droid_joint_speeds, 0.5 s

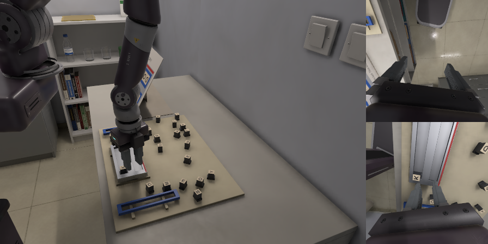R joints 97 40 42 115 0 -17 47, 35 -406 892, 0 0 -100, 60 -80 0, 28. L joints -35 27 25 106 0 23 35, 350 -16 1031, 0 0 -100, 0 100 0, 94. Torso joints 854. Base. Camera -559 -495 1381, 86 -8 -51, -9 -100 2

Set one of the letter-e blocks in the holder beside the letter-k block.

[0.15, 0.24, -0.38, -0.54, 0.04, 0.69, -0.82, 0.70, 0.00, 0.00, 0.00, 0.00, 0.00, 0.00, 0.00, 0.00, 0.000, 0.000, 0.000, 0.000]
